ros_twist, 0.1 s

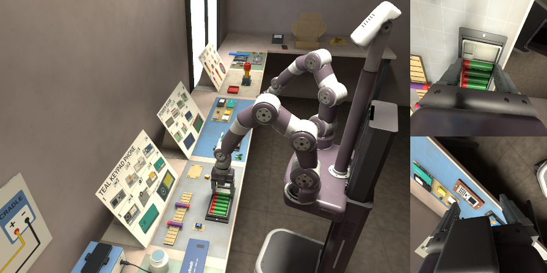R 401 -376 945, 35 -19 -91, -82 41 -40, 94. L 383 229 840, -1 0 -100, -97 -24 1, 71. Base. Camera -9 1114 1795, 39 -73 -56, -89 -46 -2

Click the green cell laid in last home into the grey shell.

right_twist: {linear: {x: 0.000, y: 0.000, z: 0.000}, angular: {x: 0.00, y: 0.00, z: 0.00}}
right_gripper: {position: 0.094}
left_twist: {linear: {x: 0.000, y: 0.004, z: 0.024}, angular: {x: 0.00, y: 0.00, z: 0.00}}
left_gripper: {position: 0.079}
cmd_vel: {linear: {x: 0.000, y: 0.000}, angular: {z: 0.00}}
